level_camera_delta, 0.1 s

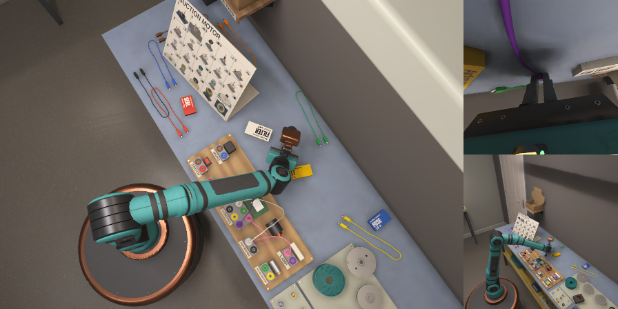R 207 1252 335, 27 63 73, -94 0 35, 11. Base. Camera 1268, -1 97 23, 100 1 0

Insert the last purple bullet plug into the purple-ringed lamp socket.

R500485498499502501489 B500500500
